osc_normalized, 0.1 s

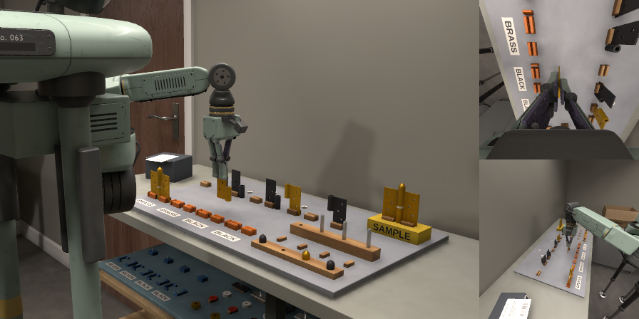R 641 79 120, 1 0 -100, 99 -10 1, 2. Base. Camera -294 -798 425, 74 64 -21, 66 -75 2

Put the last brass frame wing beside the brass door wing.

[-0.058, 0.123, -0.011, 0.000, 0.000, 0.000, 1.00, 0.000, 0.000, 0.000]
